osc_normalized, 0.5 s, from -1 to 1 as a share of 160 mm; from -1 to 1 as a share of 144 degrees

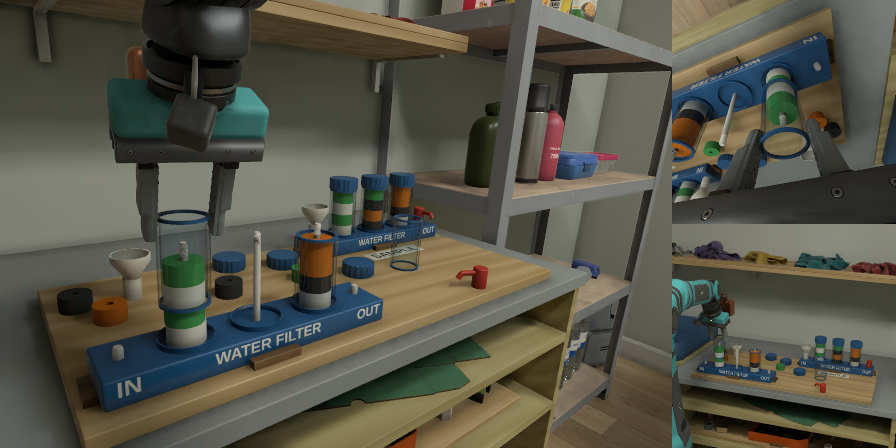R 516 17 162, 36 -8 -93, 22 98 0, 47. Camera 144 185 267, 70 -67 -25, -68 -73 5

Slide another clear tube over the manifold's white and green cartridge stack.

[-0.001, 0.002, -0.118, 0.000, 0.000, 0.000, 0.22]
